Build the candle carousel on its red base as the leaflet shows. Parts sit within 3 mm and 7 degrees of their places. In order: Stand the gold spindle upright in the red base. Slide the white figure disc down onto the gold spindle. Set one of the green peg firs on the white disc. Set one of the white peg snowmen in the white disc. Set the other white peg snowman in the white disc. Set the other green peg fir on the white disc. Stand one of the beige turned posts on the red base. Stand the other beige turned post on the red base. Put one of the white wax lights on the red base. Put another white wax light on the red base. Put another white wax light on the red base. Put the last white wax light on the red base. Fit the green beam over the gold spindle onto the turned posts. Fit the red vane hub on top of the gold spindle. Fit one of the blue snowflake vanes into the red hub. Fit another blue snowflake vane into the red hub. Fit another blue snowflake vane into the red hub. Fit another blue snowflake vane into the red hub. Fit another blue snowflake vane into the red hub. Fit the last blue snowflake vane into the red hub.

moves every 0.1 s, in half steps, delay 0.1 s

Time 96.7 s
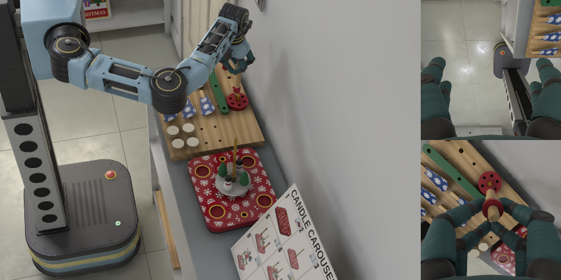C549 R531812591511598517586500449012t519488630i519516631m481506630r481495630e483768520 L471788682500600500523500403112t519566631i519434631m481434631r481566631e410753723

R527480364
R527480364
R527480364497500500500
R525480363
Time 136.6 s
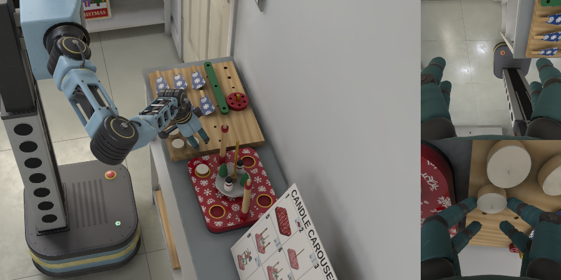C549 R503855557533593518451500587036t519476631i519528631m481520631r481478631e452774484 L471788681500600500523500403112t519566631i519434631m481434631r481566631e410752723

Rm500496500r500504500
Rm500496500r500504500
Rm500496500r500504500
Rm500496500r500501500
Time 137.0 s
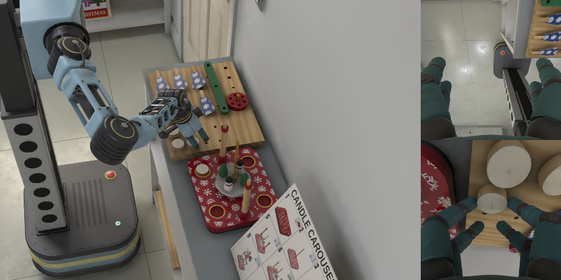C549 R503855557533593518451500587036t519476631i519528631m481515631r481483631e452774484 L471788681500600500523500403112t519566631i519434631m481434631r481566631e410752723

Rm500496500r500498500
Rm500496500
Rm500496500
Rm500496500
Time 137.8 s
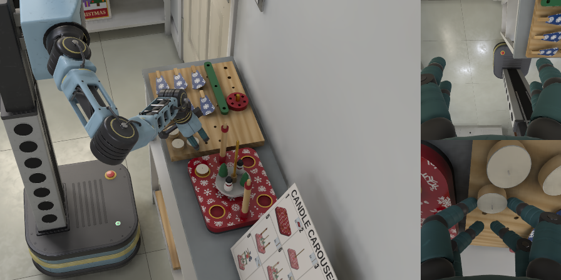C549 R503855557533593518451500587036t519476631i519528631m481507631r481482631e452774484 L471788681500600500523500403112t519566631i519434631m481434631r481566631e410752723

Rt500509497i500486496m500489494r500513495
Ri500487497m500492496
Rt500509498i500486497m500493497
hold
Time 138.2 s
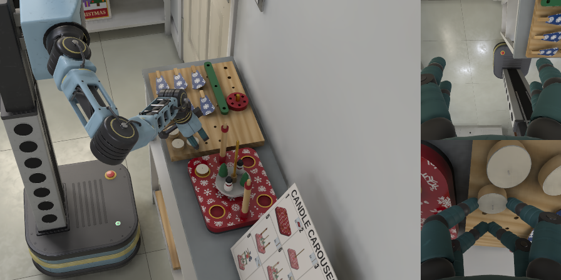C549 R503855557533593518451500587032t519478631i519526631m481502628r481489629e452774484 L471788681500600500523500403112t519566631i519434631m481434631r481566631e410752723

hold
R497488500
R497472500
R499446498
R500422497500502500500
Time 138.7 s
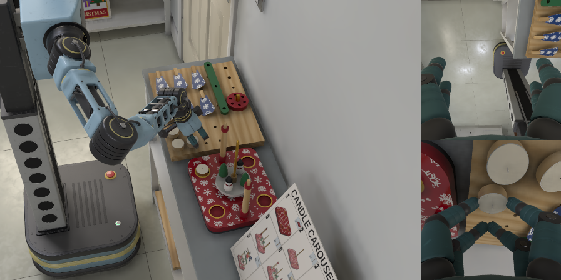C549 R502852557533593518451500587032t519479631i519526631m481501629r481489629e452773484 L471788681500600500523500403112t519566631i519434631m481434631r481566631e410752723

R502404496500506500500
R505392494500506500500
R510388490500508500500
R514386485498508501500
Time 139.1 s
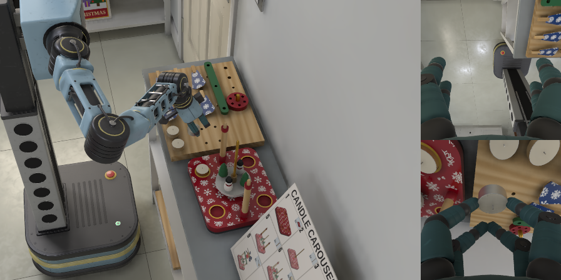C549 R503836556534593517453500589032t519479631i519526631m481501629r481489629e449770482 L471788681500600500523500403112t519566631i519434631m481434631r481566631e410752723

R520388480498510501500
R524390472500510500500
R533396465500512500500
R542402456500512500500
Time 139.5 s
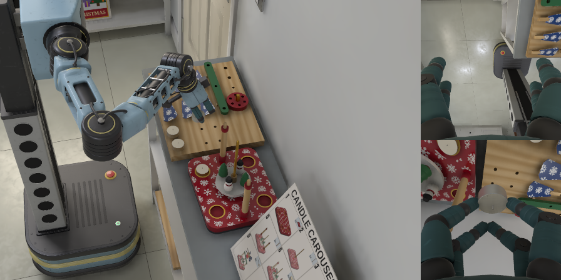C549 R507818553534593515458501591032t519479631i519526631m481501629r481489629e446766481 L471788681500600500523500403112t519566631i519434631m481434631r481566631e410752723

R553414445500514500500
R562428436500514500500
R568446428500514500500
R574464422500514500500
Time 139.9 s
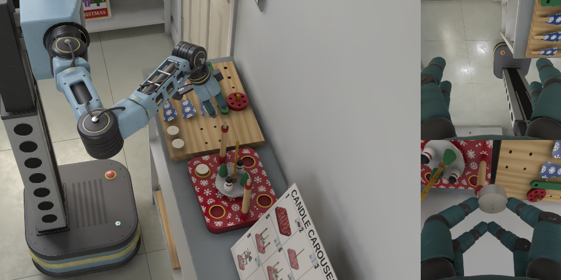C549 R516804543535593513466500594032t519479631i519526631m481501629r481489629e446764480 L471788681500600500523500403112t519566631i519434631m481434631r481566631e410752723

R577480419500514500500
R580490417497514500500
R580496417497514500500
R580500417499516498500e529498515
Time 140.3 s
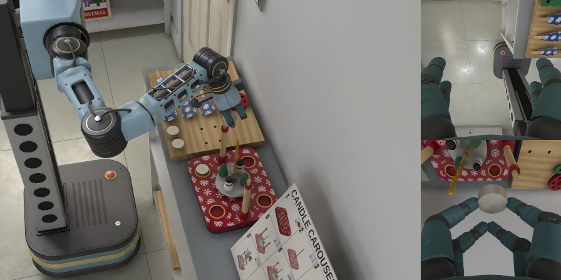C549 R530801530535593510473500596032t519479631i519526631m481501629r481489629e448764481 L471788681500600500523500403112t519566631i519434631m481434631r481566631e410752723

R578512418499516498500e529496515 Le500498500
R577524419499516498500
R569544425499514498500
R562564433499514498500
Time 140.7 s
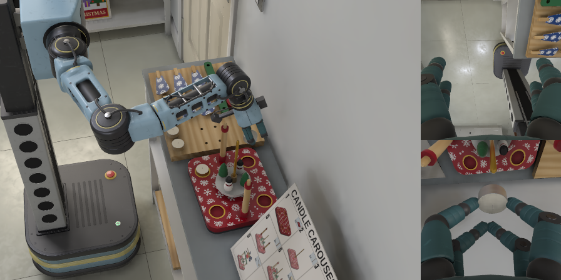C549 R543803516535593507481499598032t519479631i519526631m481501629r481489629e453763484 L471788681500600500523500403112t519566631i519434631m481434631r481566631e410752723

R551584444497514500500
R541596454496514498500
R530606467496512498500
R522612473499510498500
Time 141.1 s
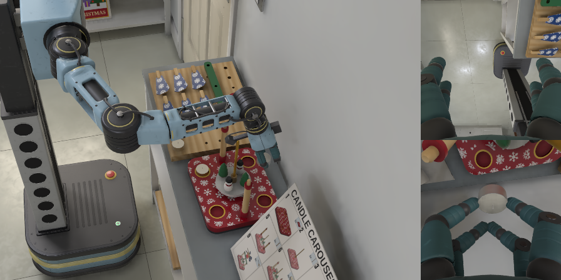C549 R552816507535594504489500599032t519479631i519526631m481501629r481489629e457766487 L472788681500600500523500403112t519566631i519434631m481434631r481566631e410752723

R516614481499510498500
R511616484499510498500i500485496
R506614491499508498500
R502610493499506498500
